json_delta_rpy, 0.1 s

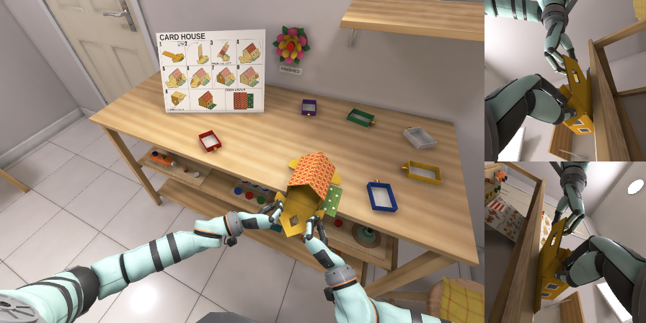R 443 -52 20, 98 6 -18, 3 87 49, 0, tips 12 32 104, 16 42 105, 3 42 104. L 463 51 20, 90 -40 -17, 28 83 -49, 0, tips 13 -33 104, 16 -43 105, 3 -41 105. Base. Camera 159 27 548, 61 24 -75, 31 -95 -5

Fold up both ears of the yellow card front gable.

{"right": {"position": {"x": 1.0, "y": 1.9, "z": 0.8}, "rotation": {"roll": -3.8, "pitch": 0.2, "yaw": 0.7}}, "left": {"position": {"x": 0.1, "y": -1.1, "z": 1.1}, "rotation": {"roll": 3.5, "pitch": -0.7, "yaw": -1.2}}}
